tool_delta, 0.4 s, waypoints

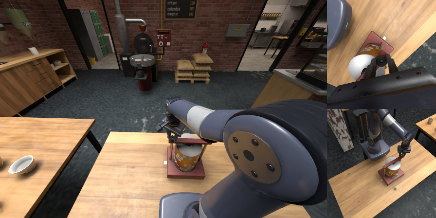R 48 503 354, 0 100 -1, -80 1 60, 31. Base. Camera 814, 0 64 77, 100 0 0

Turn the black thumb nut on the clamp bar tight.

R500499501500500610470 B500500500
